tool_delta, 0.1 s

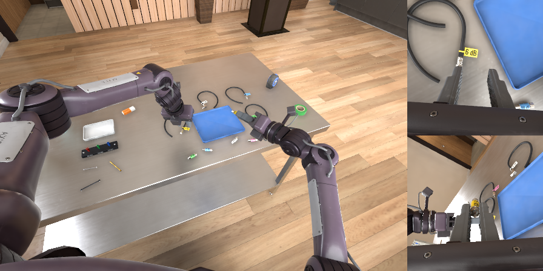R 133 485 502, -65 18 74, 53 81 26, 11. L -82 586 558, 15 94 30, 98 -10 -20, 34. Camera 660, 0 77 64, 100 0 0

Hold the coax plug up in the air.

R500500500500500500489 L496485508506504509500
